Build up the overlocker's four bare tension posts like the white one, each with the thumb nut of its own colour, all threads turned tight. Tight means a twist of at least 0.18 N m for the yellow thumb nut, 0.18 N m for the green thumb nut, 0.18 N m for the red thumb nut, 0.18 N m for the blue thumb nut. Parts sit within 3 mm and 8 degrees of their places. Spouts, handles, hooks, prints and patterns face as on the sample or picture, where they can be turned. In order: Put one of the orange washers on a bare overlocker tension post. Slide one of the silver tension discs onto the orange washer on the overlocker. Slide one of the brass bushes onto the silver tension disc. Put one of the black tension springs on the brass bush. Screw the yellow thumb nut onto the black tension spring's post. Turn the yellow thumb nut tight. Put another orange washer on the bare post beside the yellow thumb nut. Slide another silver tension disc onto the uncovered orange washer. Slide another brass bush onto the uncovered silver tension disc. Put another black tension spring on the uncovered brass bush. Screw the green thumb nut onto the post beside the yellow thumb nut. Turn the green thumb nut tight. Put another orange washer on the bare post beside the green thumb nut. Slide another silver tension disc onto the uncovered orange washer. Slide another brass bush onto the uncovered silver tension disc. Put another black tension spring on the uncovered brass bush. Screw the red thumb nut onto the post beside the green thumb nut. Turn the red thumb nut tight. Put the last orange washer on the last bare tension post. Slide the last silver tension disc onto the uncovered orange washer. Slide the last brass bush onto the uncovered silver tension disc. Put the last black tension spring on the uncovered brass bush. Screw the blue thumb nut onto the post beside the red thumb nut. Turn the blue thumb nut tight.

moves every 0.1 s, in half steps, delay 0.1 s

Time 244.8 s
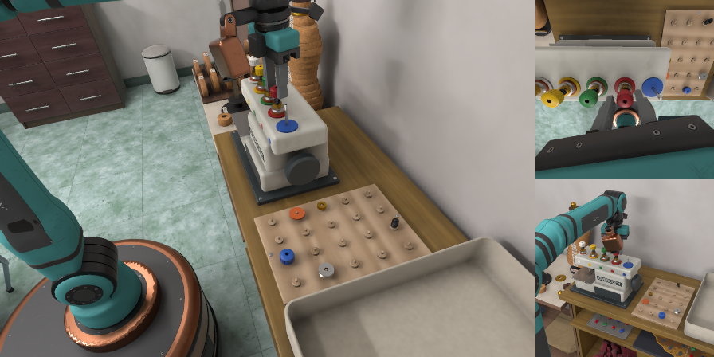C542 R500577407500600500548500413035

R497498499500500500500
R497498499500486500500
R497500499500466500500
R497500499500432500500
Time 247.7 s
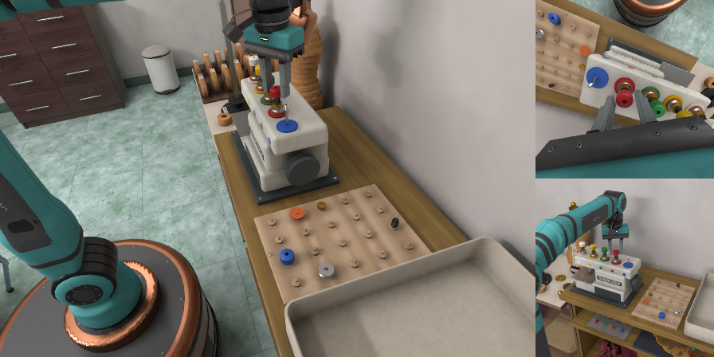C542 R500577407500600500423500564034

R497498499500500500494
hold
R497498499500500500494
hold
R497498499500526500500
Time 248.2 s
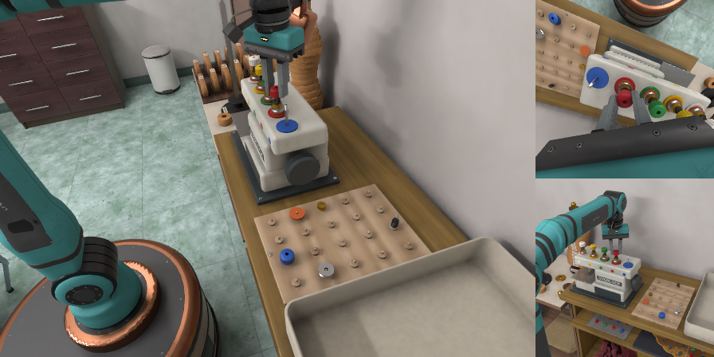C542 R500577406500600500423500564025

R498498501500568500500
R498498501500610500500
R498498501500634500500
R497498499500644500500
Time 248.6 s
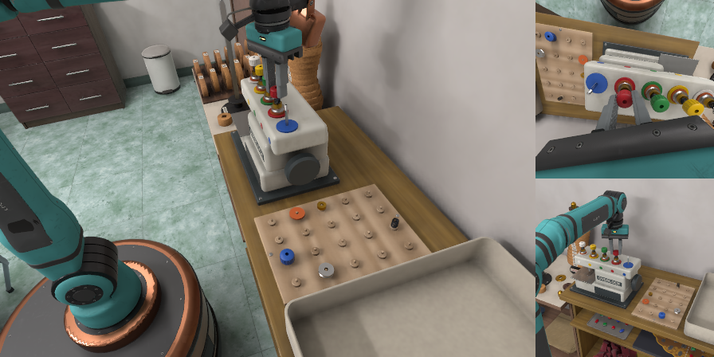C542 R500577406500600500453500588025

R497498499500646500500
R497496499500646500500
R497496499500648500500
R498496501500648500500
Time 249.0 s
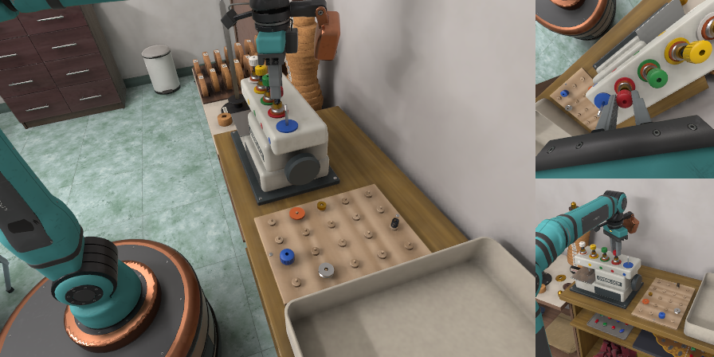C542 R500577406500600500531500595025

R498496501500648500500
R498496501500648500500
R498496501500648500500
R498496501500634500500
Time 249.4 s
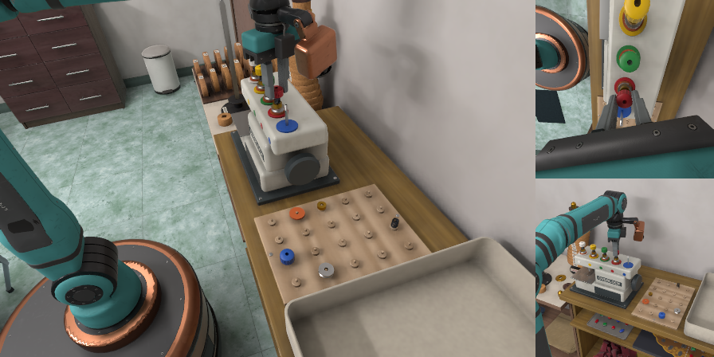C542 R500577406500600500591500541025

R497496499500608500500
R497496499500576500500
R497496499500546500500
hold
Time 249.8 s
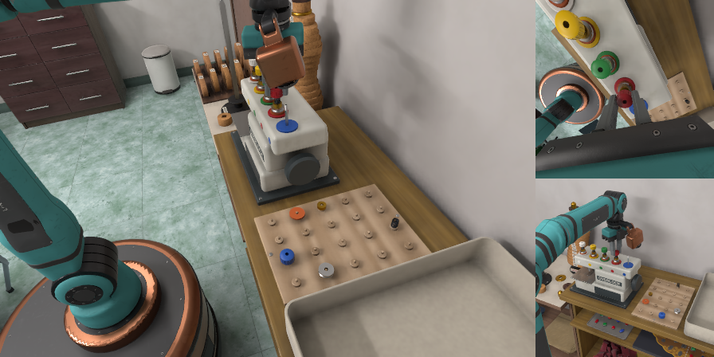C542 R500577406500600500599500487025

hold
hold
hold
R498496501500506500510
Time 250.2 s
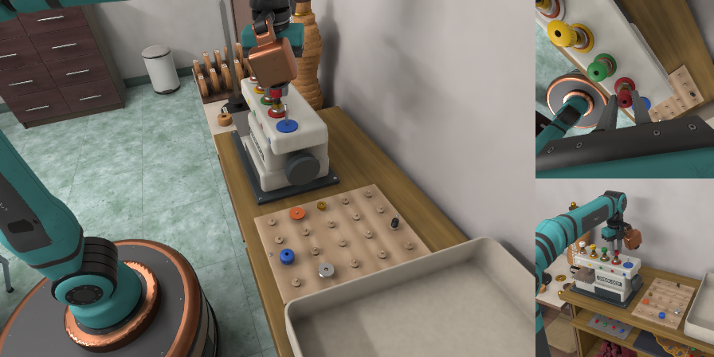C542 R500577406500600500598500482025

R498496501500504500509
hold
hold
R497496499
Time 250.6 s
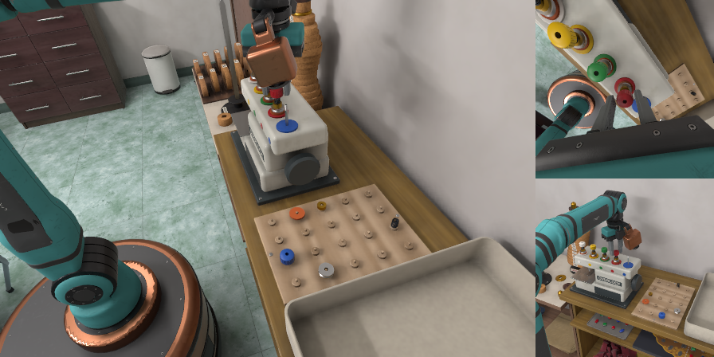C542 R500577407500600500598500481034

R497486499
R499474496
R501468478500502500500
R505470454500504500500
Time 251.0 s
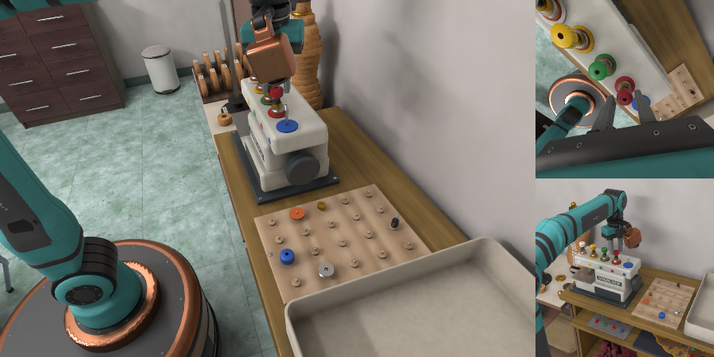C542 R500574406500600500598500480034

R512484421501508497500
R515504395503514497509
R519530381503518497500
R518552379504520499500
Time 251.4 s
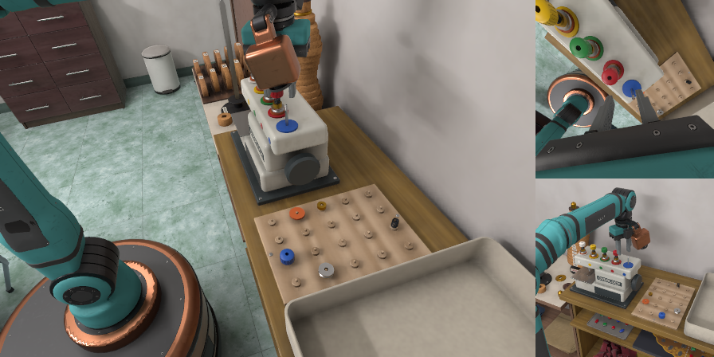C542 R503574391501600502597499474043

R516574386504520499500
R514592397504522499500
R512608415503522497500
R510620433503522497500
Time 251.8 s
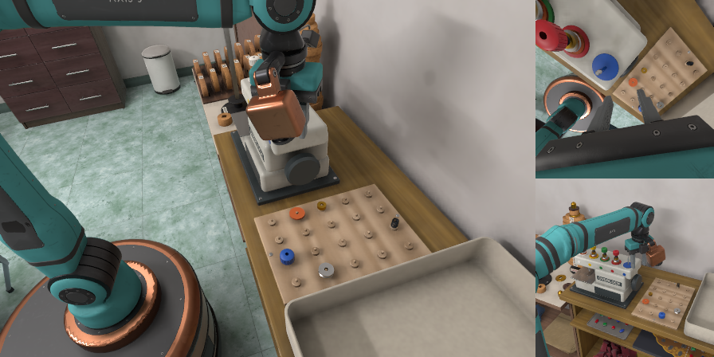C542 R505587374502600505593500463043

R506628453503522497500
R504632469504520499500
R502630482504518499500
R499622492504516499500
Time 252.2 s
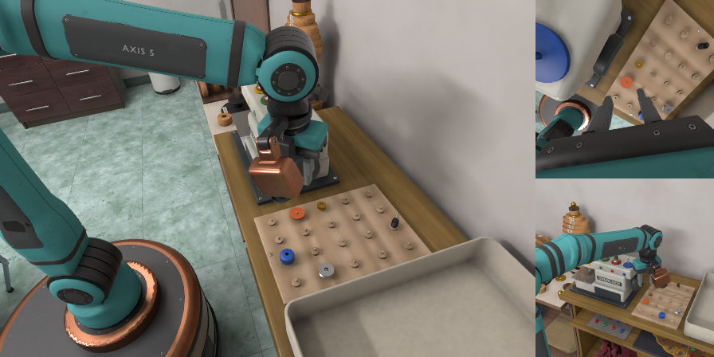C542 R507609368503600507588500453043

R499598498
R498568501
R498538501
R498516501499502498500
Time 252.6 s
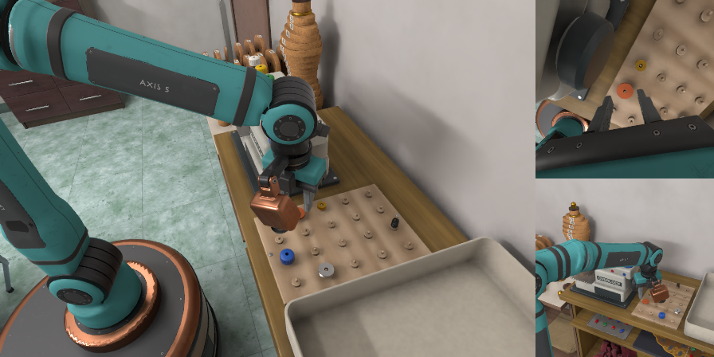C542 R507622368504600508586500449043

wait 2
R498498501500500500500
hold
R498500501
R498504501
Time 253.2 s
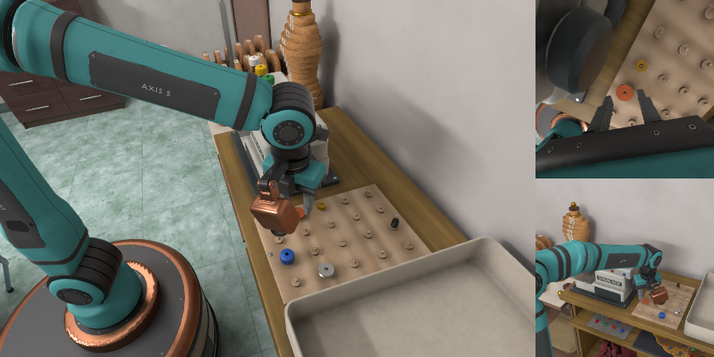C542 R507623368504600507586500448043

R498512501
R499522503
R499526503
R499524503
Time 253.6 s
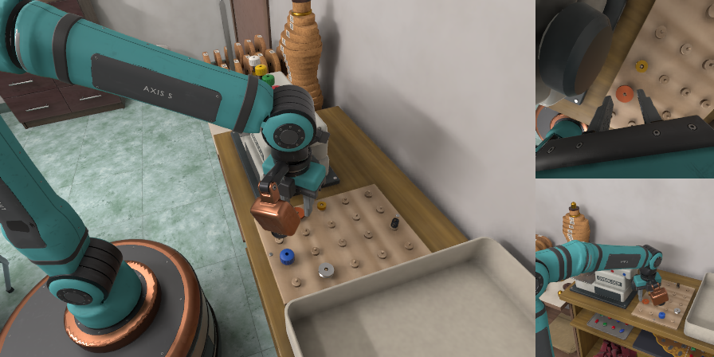C542 R507626368504600507586500448043

R498516501
R498508501
hold
hold
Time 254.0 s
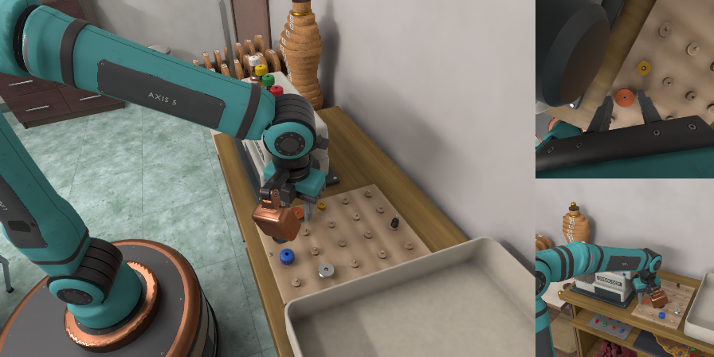C542 R507629368504600507586500448043

R498498501500500500460
R498498501500500500460
R498498501500500500467
hold
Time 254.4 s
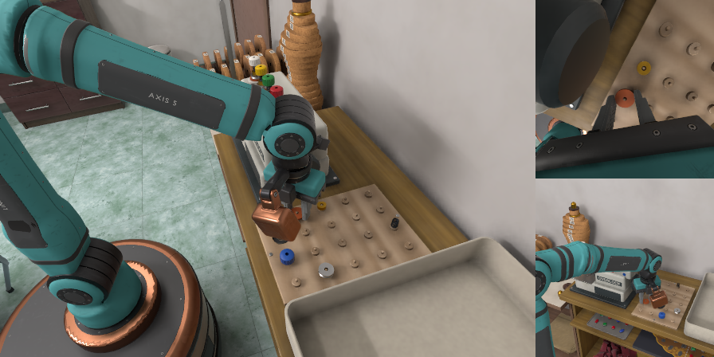C542 R507629368504600507586500448032

R498490501
R498478501
R498458501500494500500
R499434498500486500500
R500418500498474501500
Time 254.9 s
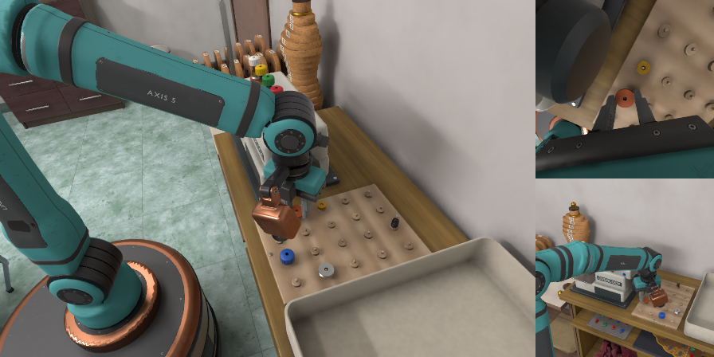C542 R507625368504600508586500450032

R499412504497464499500
R499412509497456499500
R497414514500454500500
R495416517500452500500
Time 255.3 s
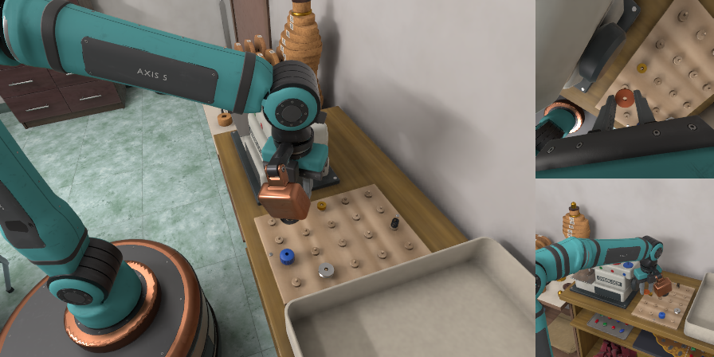C542 R508611369503600507595500468032

R495416521500452500500
R494418524500452500500
R492420526500452500500
R493420528500454500500
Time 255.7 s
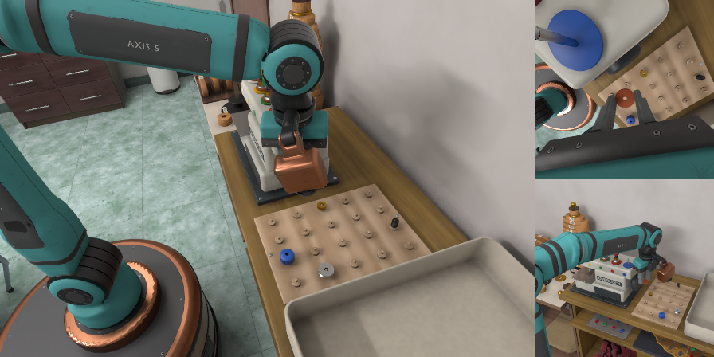C542 R507598372501600507600500494032

R492422531500454500500
R491422535501452502500
R492424537501452502500
R492428541503452501500
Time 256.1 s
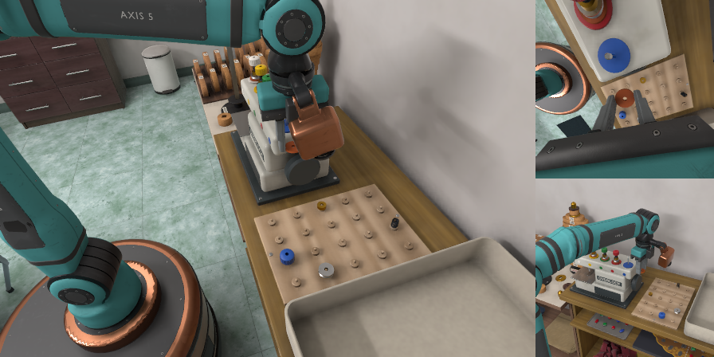C542 R506586377498600507598500520032

R492432548502452499500
R490438555502454499500
R489448564502458499500
R489466559503468501500
